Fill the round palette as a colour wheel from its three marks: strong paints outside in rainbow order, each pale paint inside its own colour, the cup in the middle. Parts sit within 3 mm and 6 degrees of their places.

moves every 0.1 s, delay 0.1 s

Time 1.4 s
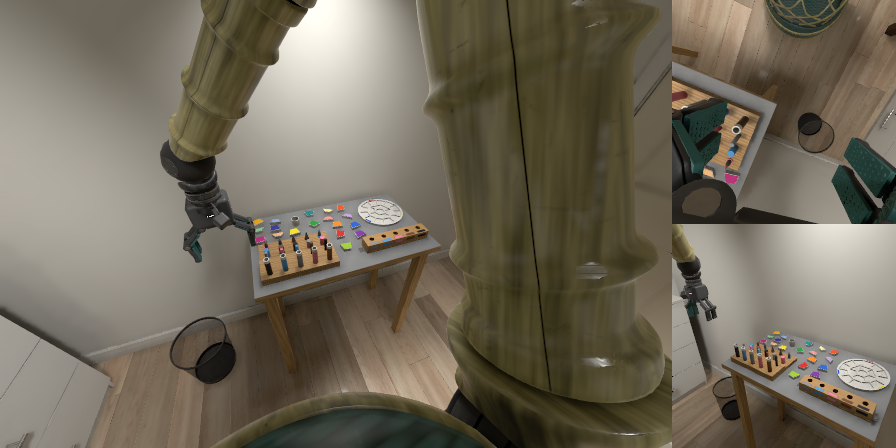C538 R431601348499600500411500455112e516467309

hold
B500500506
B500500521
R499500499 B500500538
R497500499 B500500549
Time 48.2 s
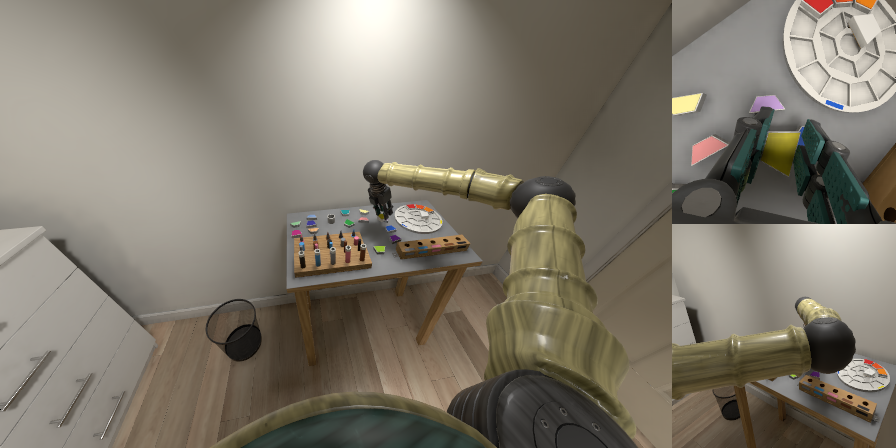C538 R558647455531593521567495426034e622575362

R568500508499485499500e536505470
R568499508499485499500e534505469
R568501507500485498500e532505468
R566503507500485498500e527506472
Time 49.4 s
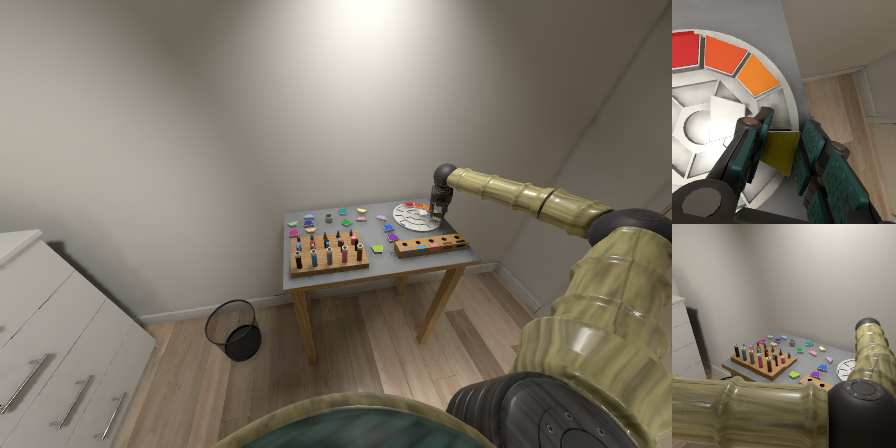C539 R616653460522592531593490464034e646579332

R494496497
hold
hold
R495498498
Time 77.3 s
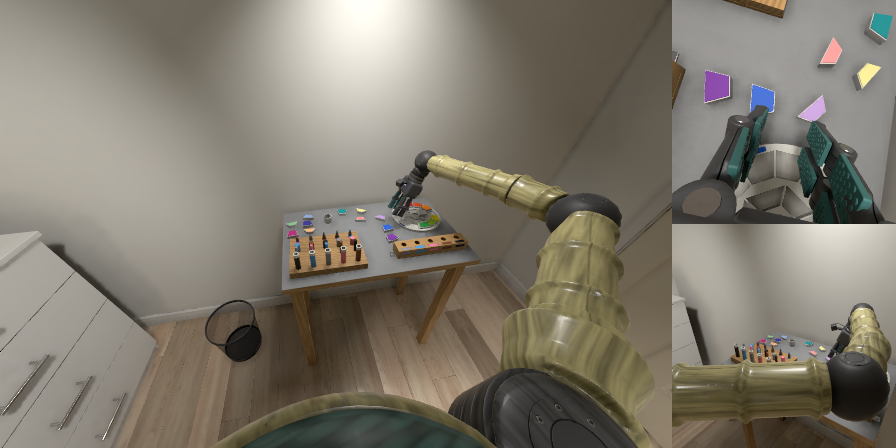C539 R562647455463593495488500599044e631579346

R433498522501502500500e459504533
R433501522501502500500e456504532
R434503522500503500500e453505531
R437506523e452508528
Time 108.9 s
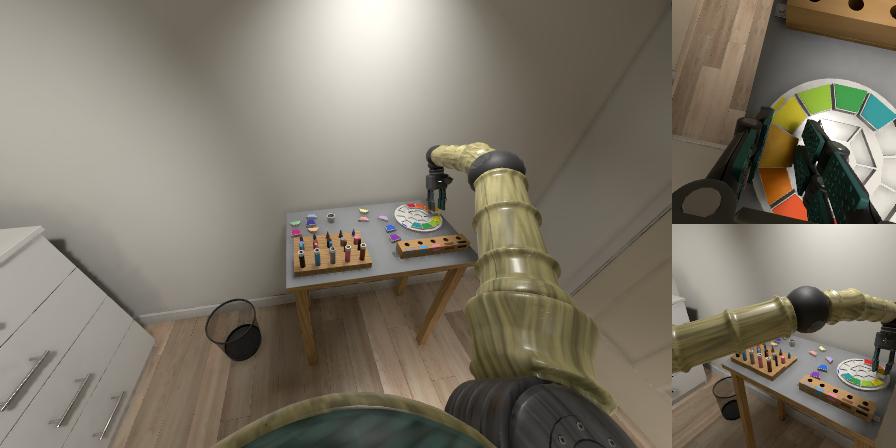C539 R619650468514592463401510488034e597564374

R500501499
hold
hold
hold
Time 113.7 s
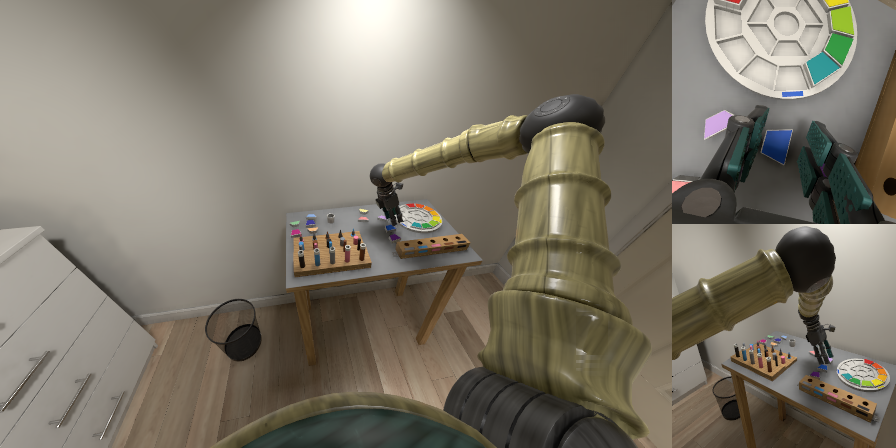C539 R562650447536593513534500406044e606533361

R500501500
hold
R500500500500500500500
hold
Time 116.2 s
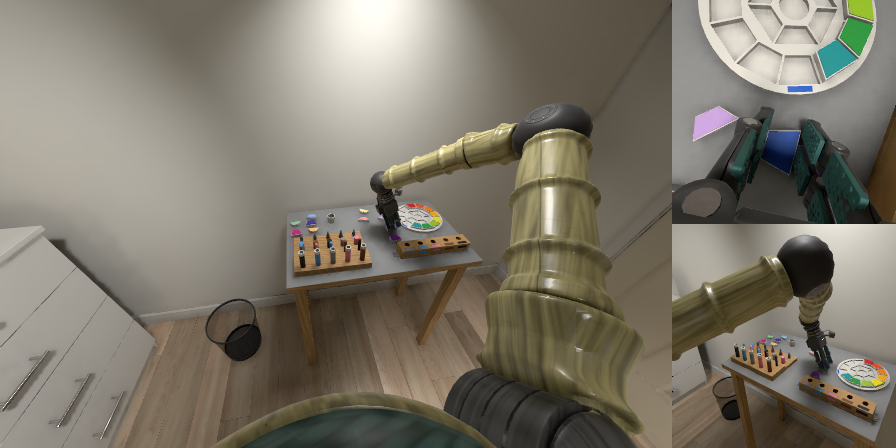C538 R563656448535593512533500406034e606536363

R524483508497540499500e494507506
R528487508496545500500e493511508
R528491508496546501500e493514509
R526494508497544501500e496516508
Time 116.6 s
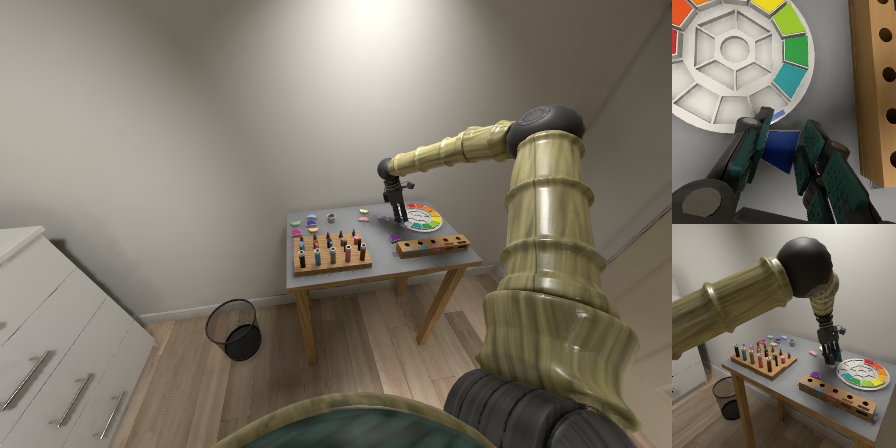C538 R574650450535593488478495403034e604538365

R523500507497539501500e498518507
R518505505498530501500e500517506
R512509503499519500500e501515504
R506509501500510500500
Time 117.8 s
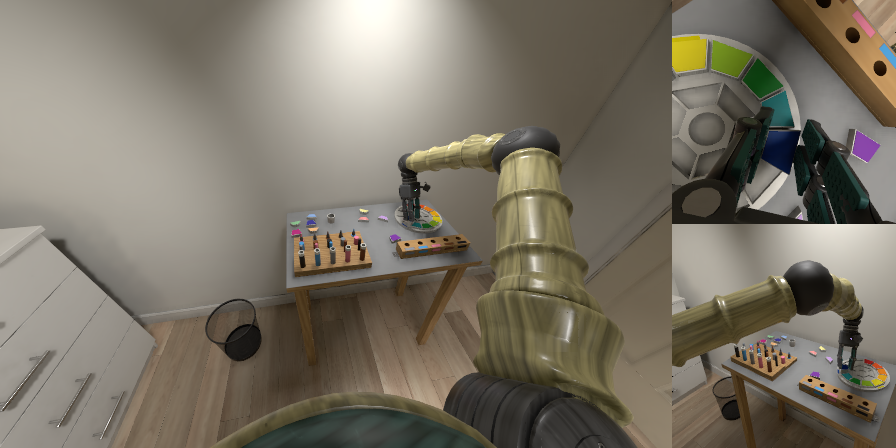C538 R586653454516592465422489438034e603549369

R498506499
R501502501
R503500502501500499500
R500501500503500496500
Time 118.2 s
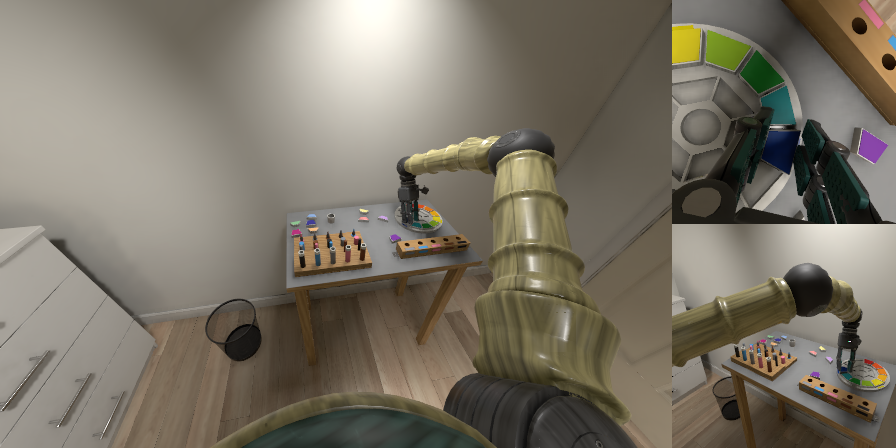C538 R585656454516592465423490438034e602550370

R497502497505500493500
R497502497505500494500
R498501498503500497500
hold
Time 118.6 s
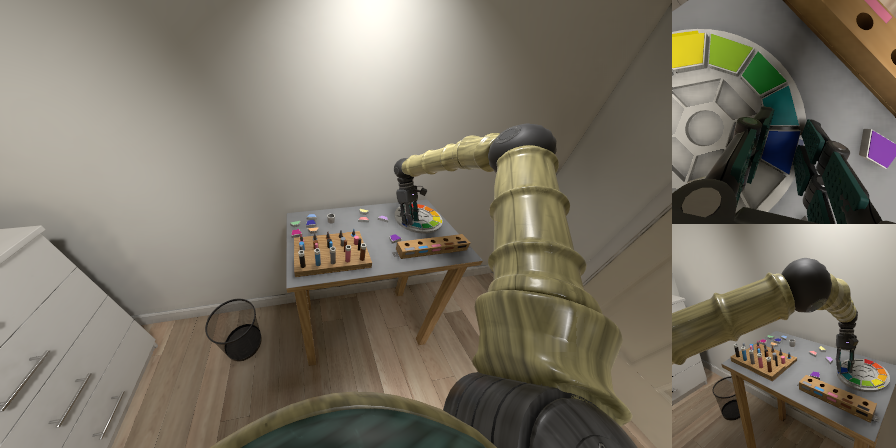C538 R585657454523593470422499437034e601547369

hold
hold
R500499500500500500510
R500499500500500500506
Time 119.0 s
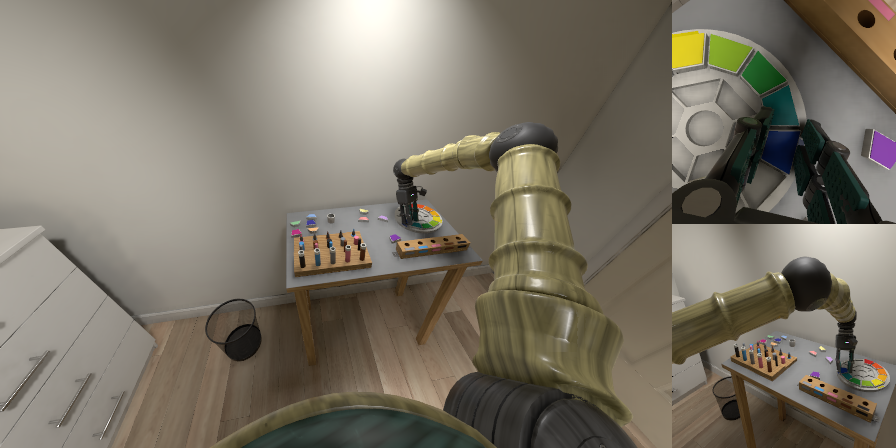C538 R585657454523593471422500437034e601547369

hold
R499500499
R499498499
R499492499
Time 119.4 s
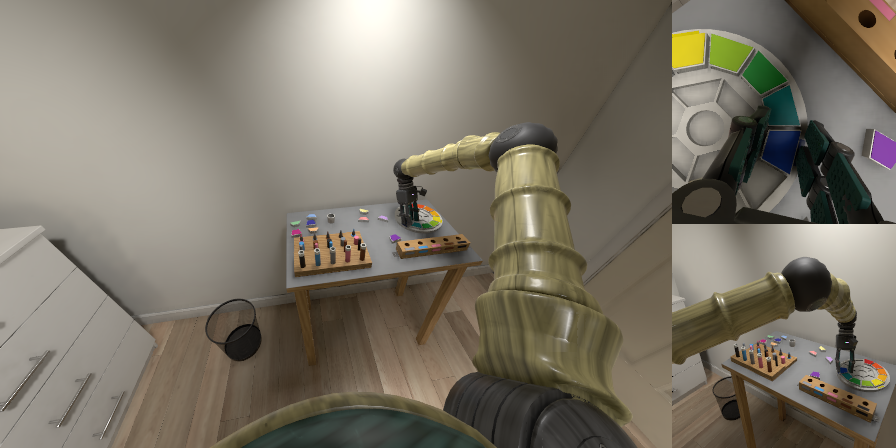C538 R585658454523593471422500437040e601547369

R497486499500499500500
R483482500500495500500
R466480500500490499504e487487502
R449482501500486499500e479487505
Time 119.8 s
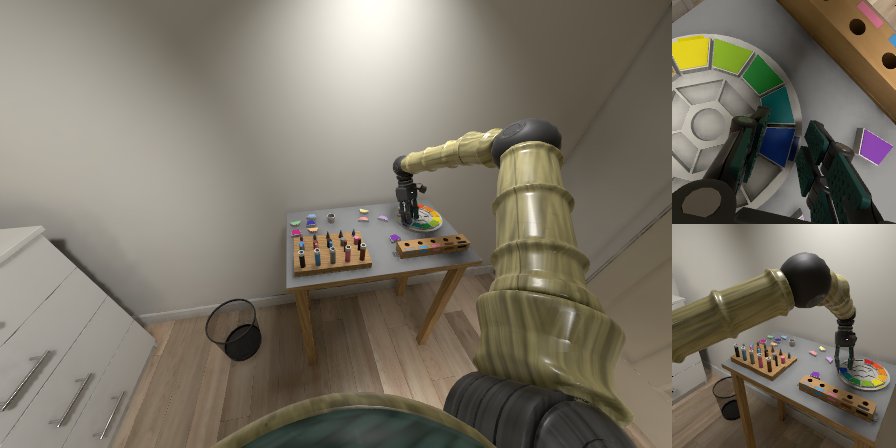C538 R582653454524593471424499435040e600544368

R440487500500483500500
R436491500500482500500
R436494501500482500500e464492509
R436496501500482500500e463496510
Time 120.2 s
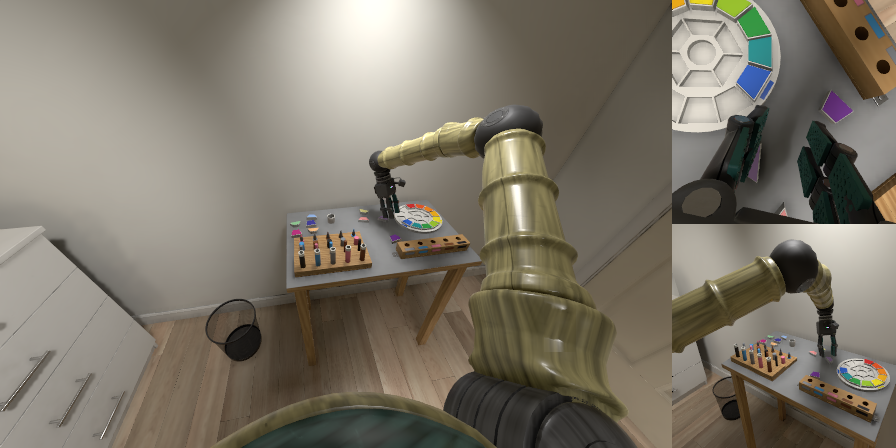C538 R558647454531593478442500419044e589538371

R436497501500482501500e462496509
R435497501500482501500e460497508
R435498501500481500500e459499507
R436499501500482500500e458501507
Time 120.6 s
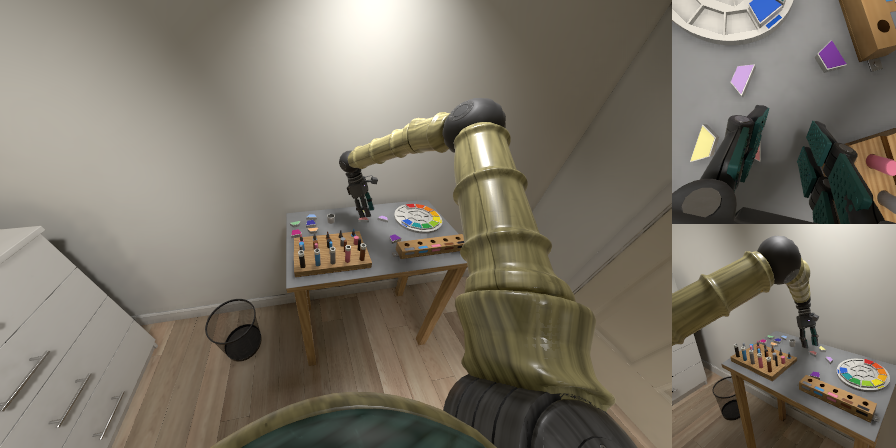C538 R530646455536593487466500406044e571536375

R436500501500482501500e458502506
R436502501500482501500e456504505
R436502501500482500500e457506503
R438504501501482500500e458509503
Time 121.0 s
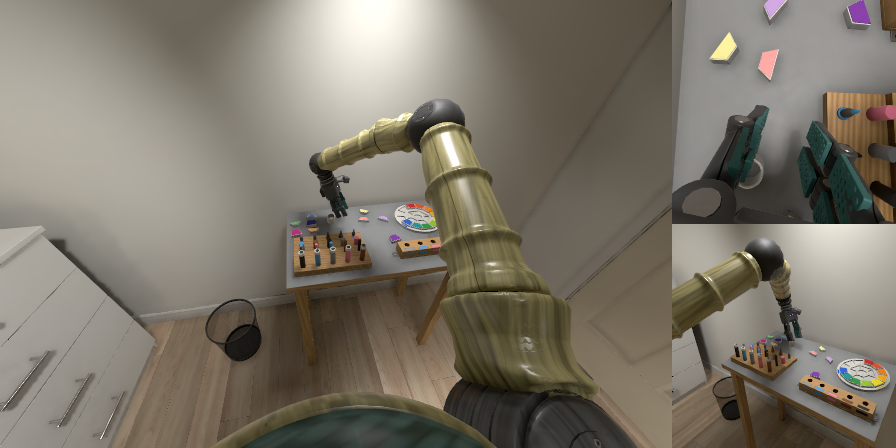C538 R502646455538593497493500400044e552538378

R441506501501483501500
R451509501500486501500
R462509501500489501500
R477509500500493500500
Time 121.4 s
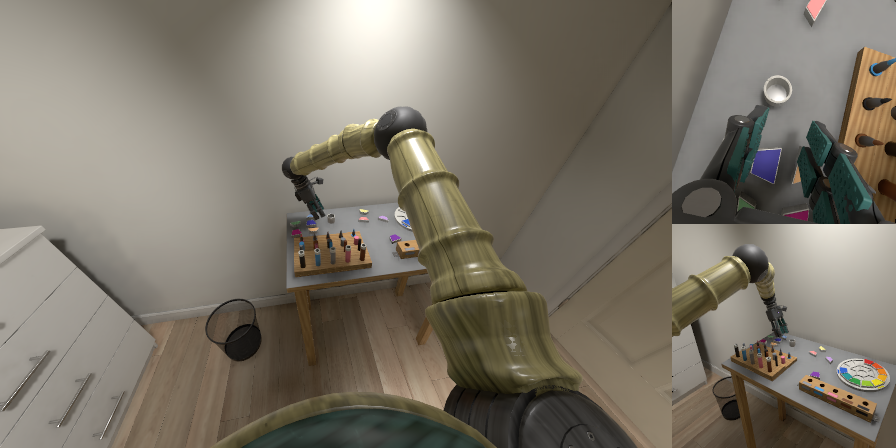C538 R477648456537593506518500402044e534542378

R489508500501497500500
R496505500501499501500
hold
hold
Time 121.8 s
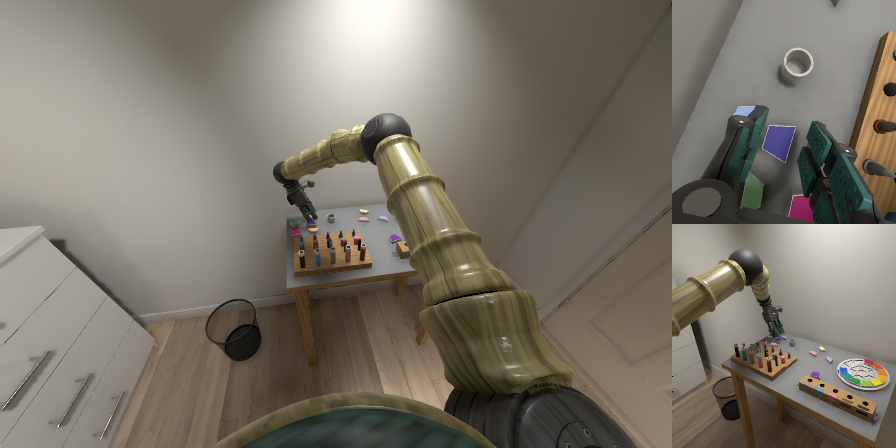C538 R470652456537593509525500403044e529545378

hold
hold
R501500500
hold
hold
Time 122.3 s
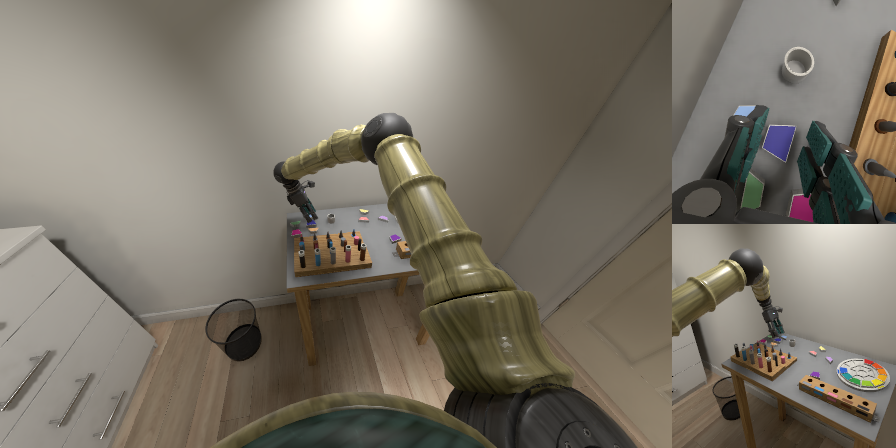C538 R470652456536593509525500403044e529544378

hold
R502508501500501500500
R505517502500503500500e502514504
R504518501
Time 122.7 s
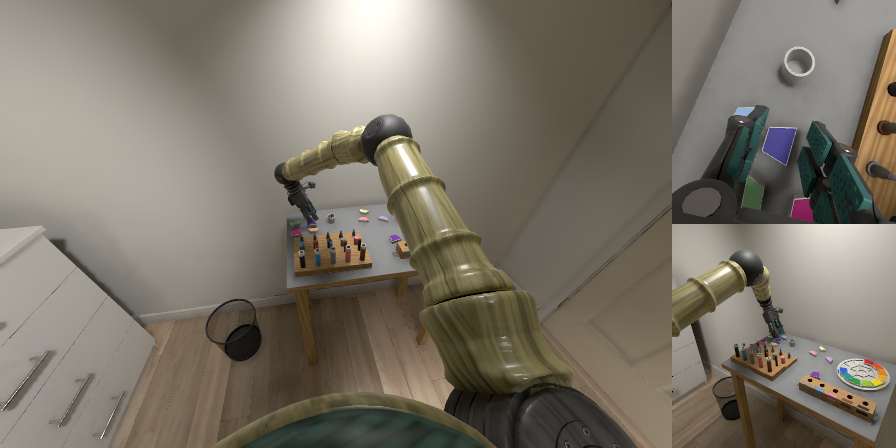C538 R471654456536593509523500403044e529545379

R501513500
R499506499
R499502499500500500482
hold
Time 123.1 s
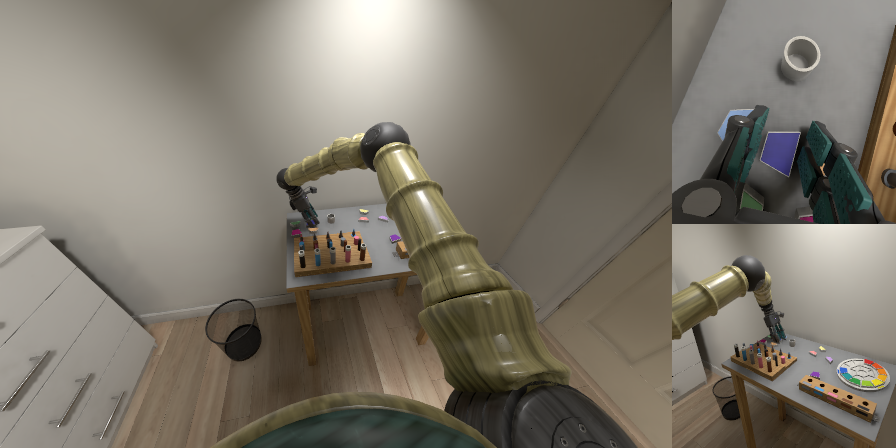C538 R472659456536593508522500402044e529550380

hold
hold
R500499500
R500493500
R501484500500501500490
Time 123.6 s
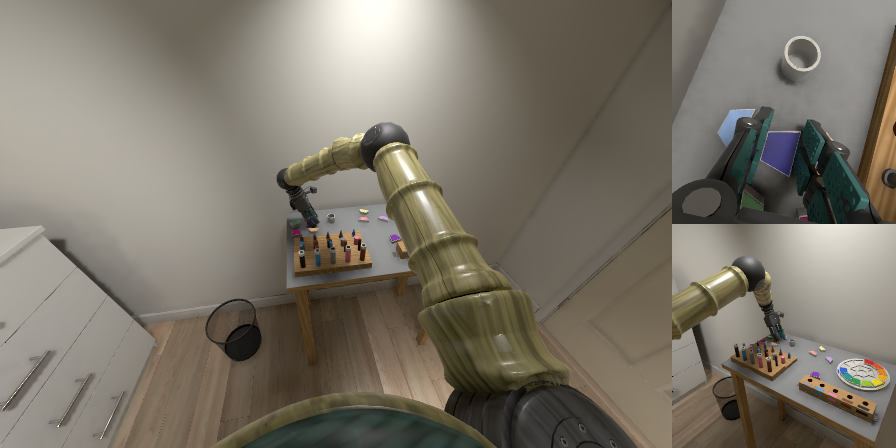C538 R472659456536593508522500402034e529550380

R510473500500504500500
R523467500499509499500
R540468502499517500500e529484499
R554476503498524500500e538490500
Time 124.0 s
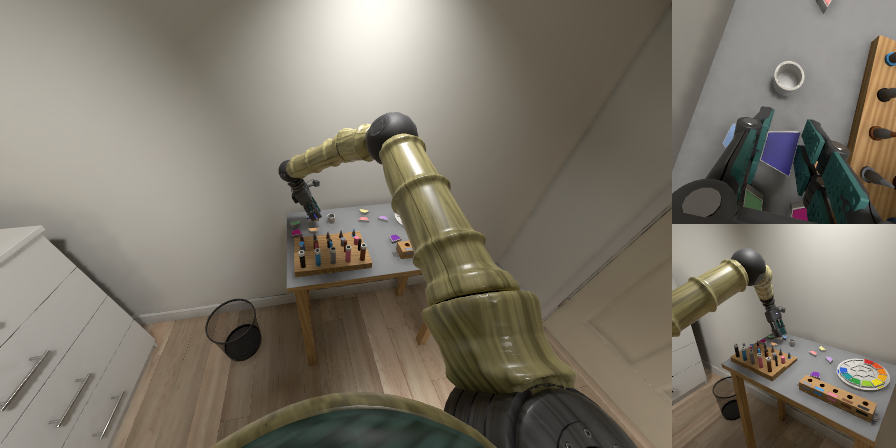C538 R477649457537593506515500401034e533543379

R561485503498527500500e540495500
R563490504498527499500e539499500
R563493503498527500500e540502500
R563496503498528500500e540504499
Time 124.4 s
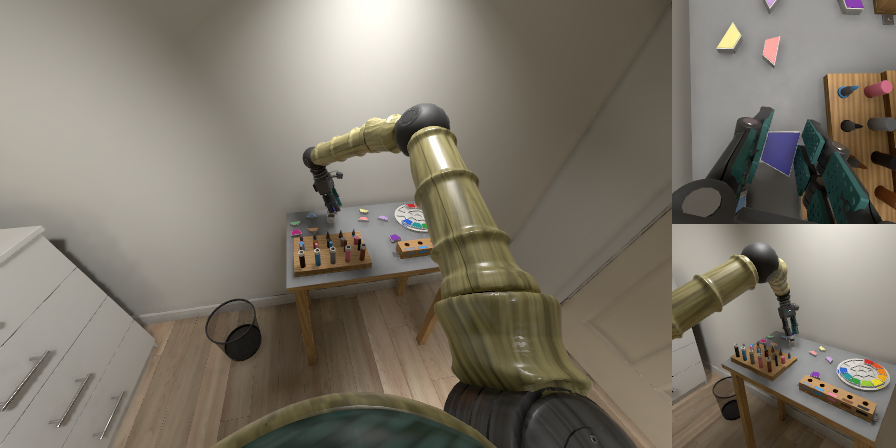C538 R502642458536593490478498402034e550540378

R563499503498528500500e539507498
R563500504498527500500e538508497
R562502503498527501500e538509496
R561503503499527501500e538511496
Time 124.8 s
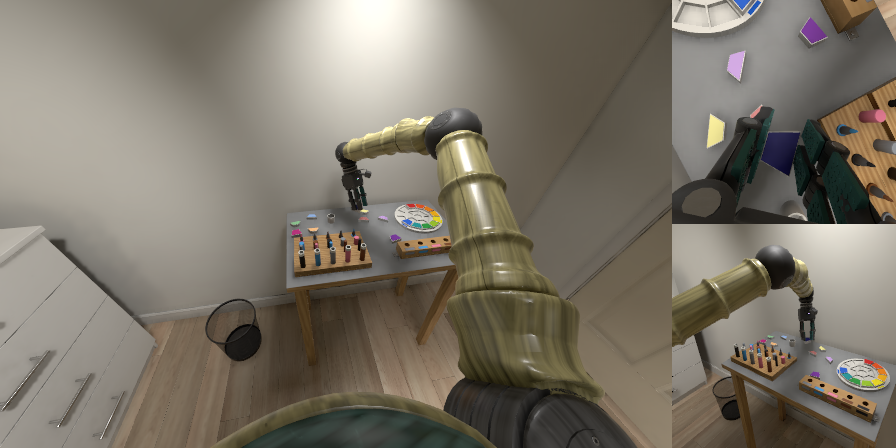C538 R529641460527593473440494420034e568542378

R562506503499527501500e537513496
R561508504499526501500e535515495
R559510504499526501500e533517494
R555512503500524501500e531517494
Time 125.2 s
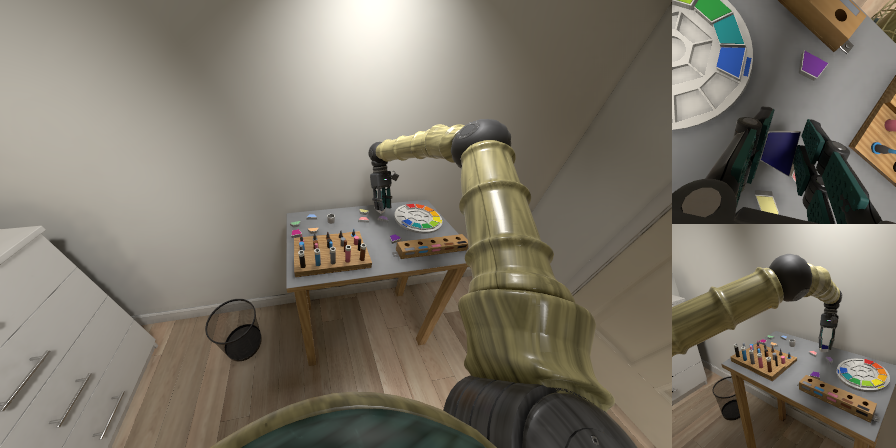C538 R556644462512592464414491450034e584548376

R546512502500520500500
R535512502500516500500
R521511501500510500500
R510509500500505500500
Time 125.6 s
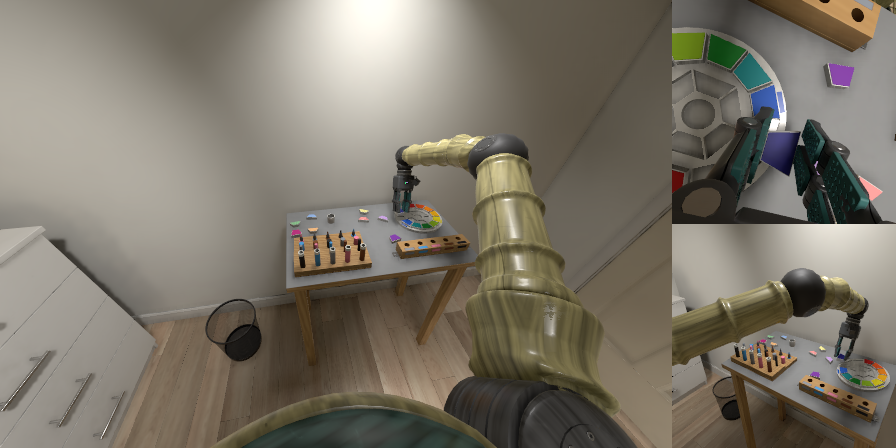C538 R577650463498592461403490480034e594555374

R502503500
R499500499
hold
hold
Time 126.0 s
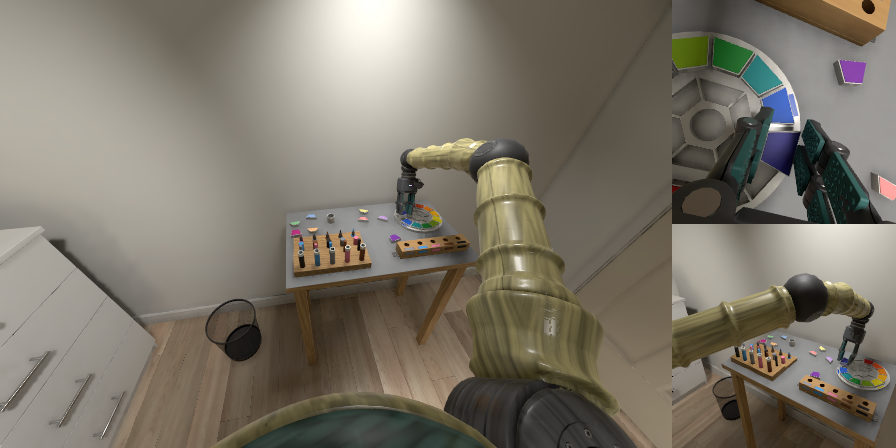C539 R579653463497592461402490484034e595557373

hold
hold
R500505499
R500509498500501500500
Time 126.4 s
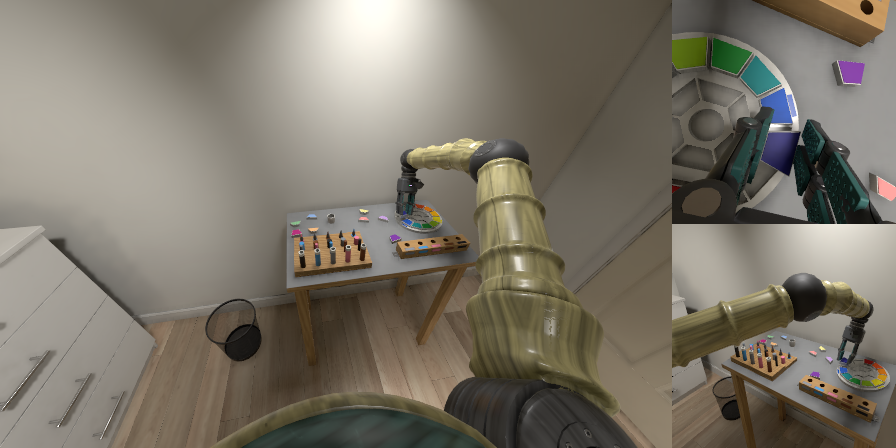C538 R580652463497592461402490484034e595557374

R499509498
R499506498
R501503499
R503501500
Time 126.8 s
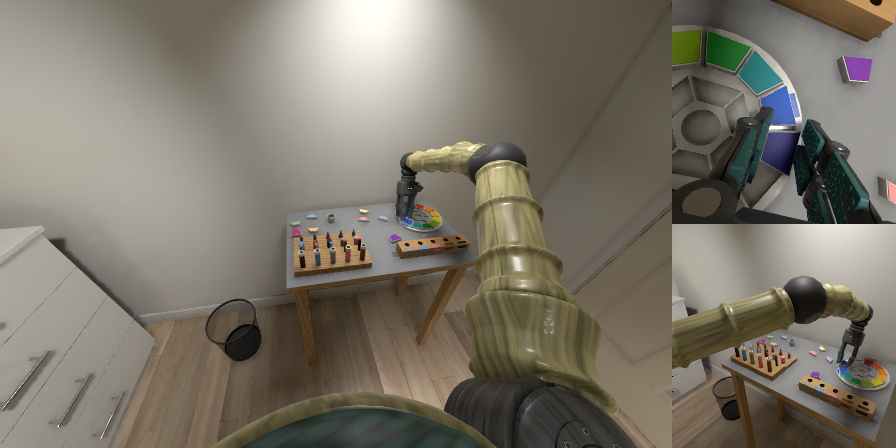C538 R580656463496592461402490485034e595558374

R501501500501500496500
R497501499502500491500
R496501499501500492500
R498501499501500496500
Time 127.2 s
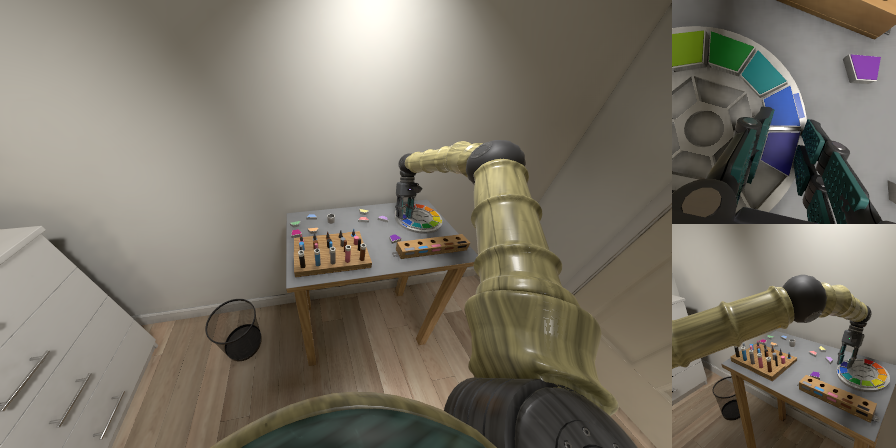C538 R580657463502593462401496485034e593557374

hold
R500500499500500500500
hold
hold
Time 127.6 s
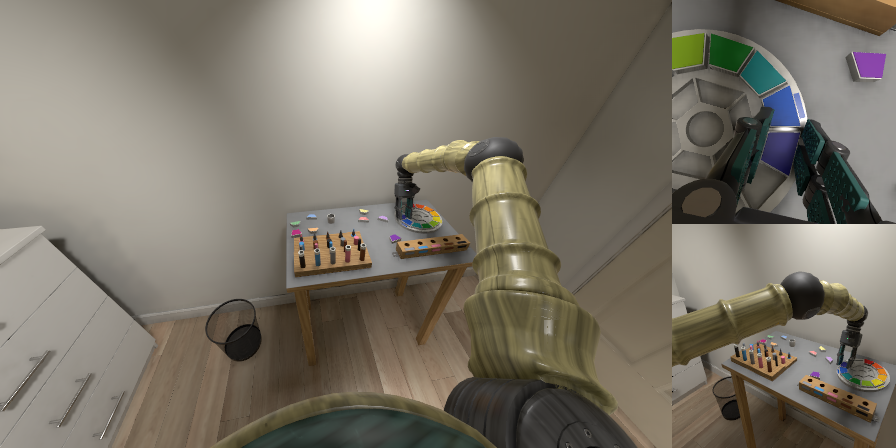C538 R580658463505593463401499485034e592556375

R499499499500500499510
R499499499500500500506
hold
hold
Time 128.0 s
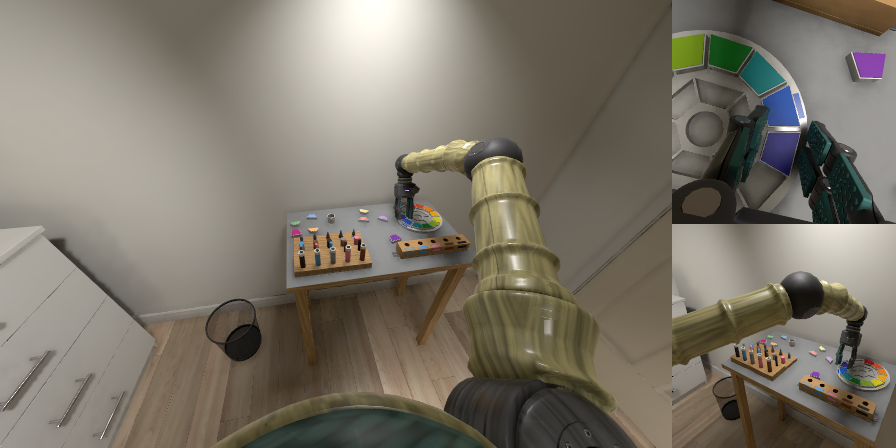C538 R580658463506593463401500485041e592556375

R500495500
R500488500
R498481495500493499500e506488495
R494477486500480499500
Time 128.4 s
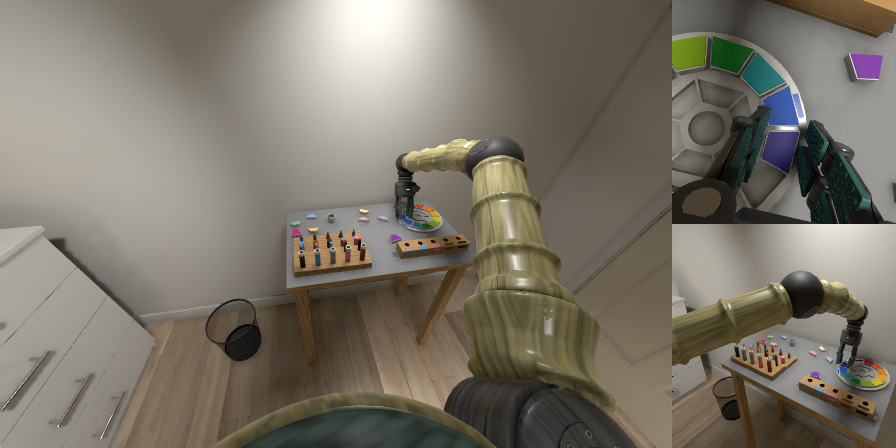C539 R580656463505593463401500485040e593555374

R492479479500468500504
R490483474500460500500
R489489472499456500500e519472482
R488493472499455500500e521477482
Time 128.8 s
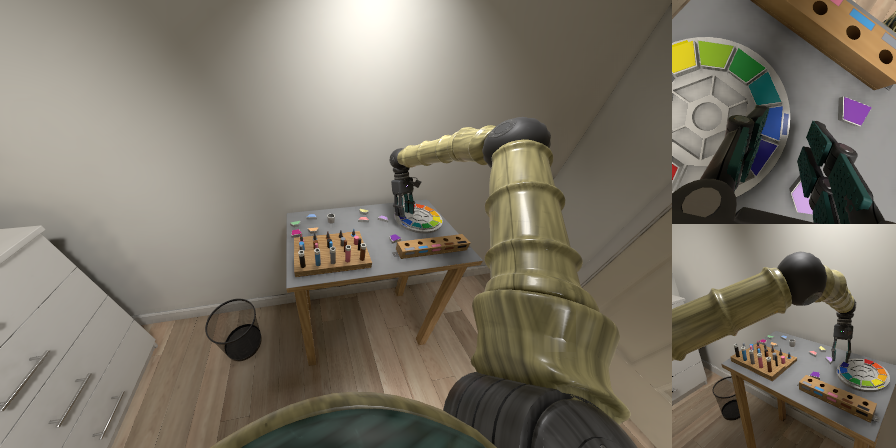C538 R577648455521593469417501445044e598543369

R488497472499455500500e521479481
R487499472499455500500e522483481
R487501473499455500500e523487481
R487503474499456501500e524491481
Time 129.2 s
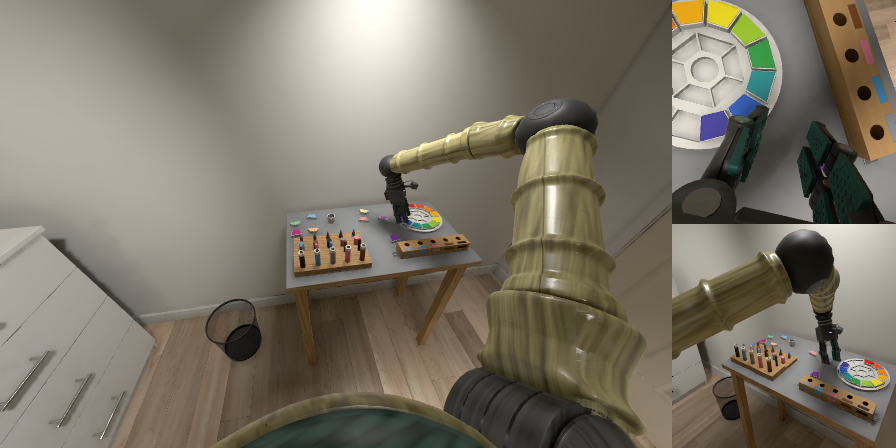C538 R572646443536593489471500404044e608534361

R488507477499461501500e523496483
R490510481500468501500e520501487
R492511486500477500500e514503492
R496511491500487500500e507504497
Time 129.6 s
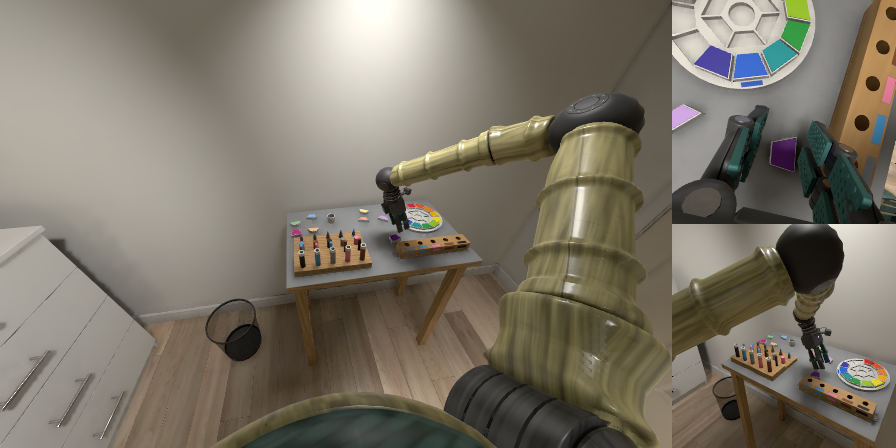C538 R566649434536593512530500405044e617531354

R497508496500495501500
R499504499
R500500500499500500500
hold
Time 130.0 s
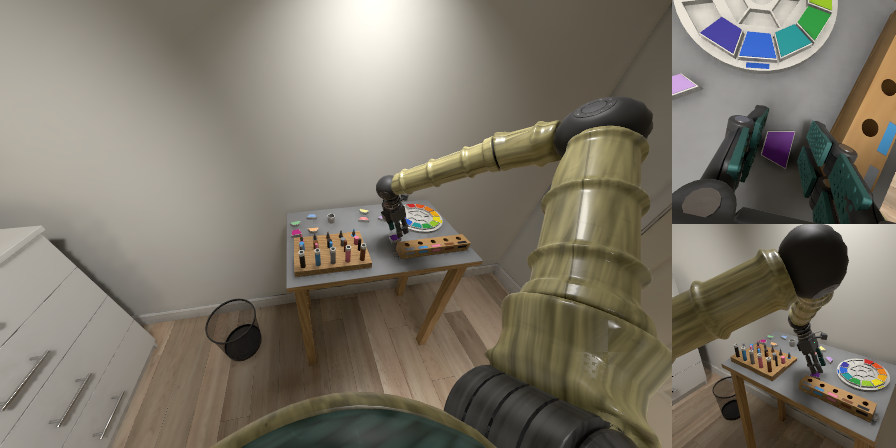C538 R565652431534593516542501409044e619533353

hold
R499507499500499500500
R498515499
R498516499
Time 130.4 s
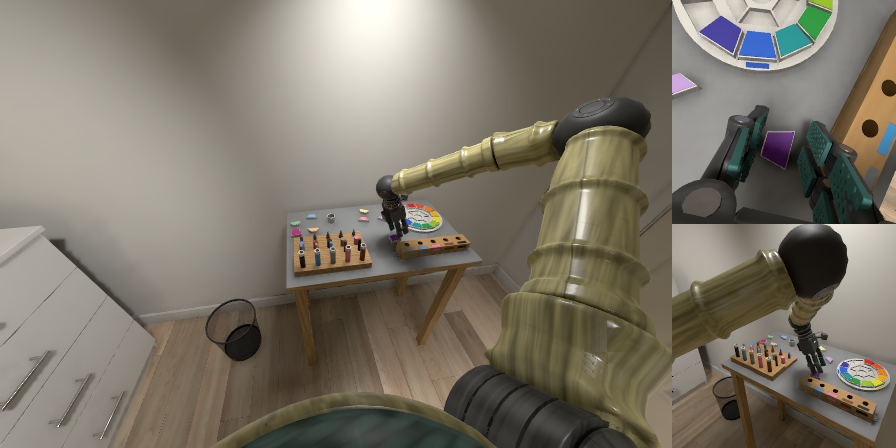C538 R565653431534593516542500409044e618533354

R499512499
R499506499
R499502499501500500482
hold
